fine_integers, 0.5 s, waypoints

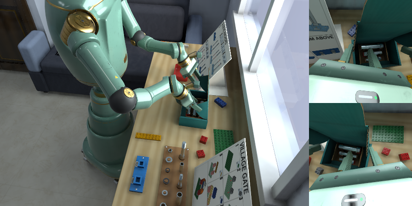R 526 -181 143, 64 21 -74, 32 -95 1, 50. L 537 -8 143, 62 -23 -75, -35 -94 0, 45. Base. Camera 416 -1011 980, -8 70 -71, 99 12 0
52584,-18110,14330,-27960,-4604,-10773,4972,53724,-847,14260,27804,-5054,10592,4460,0,0,0

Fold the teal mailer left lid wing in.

52657,-17785,14283,-28285,-3556,-10873,3679,54013,-902,14137,28878,-2111,11001,2658,4,5,4
